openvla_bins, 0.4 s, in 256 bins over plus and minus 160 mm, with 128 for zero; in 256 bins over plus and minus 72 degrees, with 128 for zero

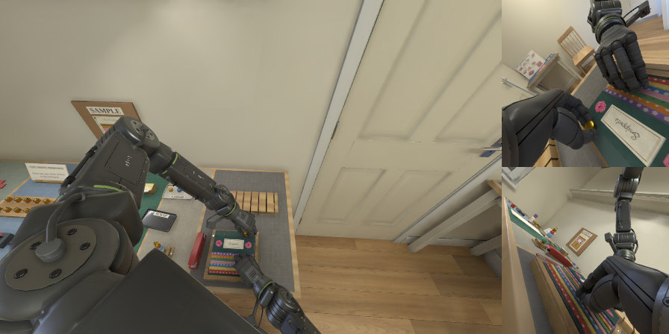R -52 332 653, -43 18 88, -51 -86 -7, 0, tips 7 36 101, 17 36 103, 3 43 106, -11 40 102, -23 40 92. L -19 249 717, 1 69 72, -95 -22 23, 12, tips 14 -25 104, 19 -50 104, 5 -50 104, -8 -35 48, -18 -34 44. Base. Head 33 46. Camera 740, 0 -69 -72

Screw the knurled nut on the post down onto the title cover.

128 128 128 128 128 128 0 129 129 127 128 127 127 128 128 128 128 128 128 128 128 128 128 127 128 128 148 149 0 128 142 134 128 124 130 129 125 129 128 129 129 128 129 129 128 128 128 128 128
